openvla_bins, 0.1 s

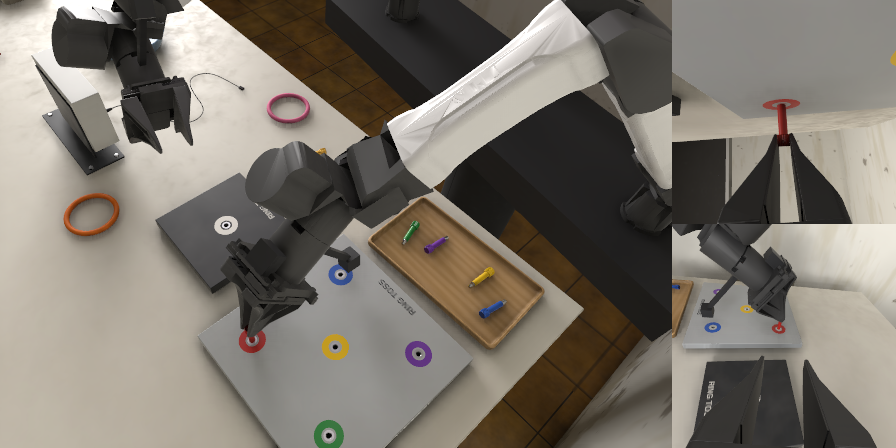R -203 -105 608, 41 89 -18, -86 32 -39, 36. L -102 123 588, -63 76 14, 67 63 -41, 10. Camera 1406, 4 -59 -81

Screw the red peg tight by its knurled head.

128 128 128 128 128 128 121 128 129 128 126 150 160 19
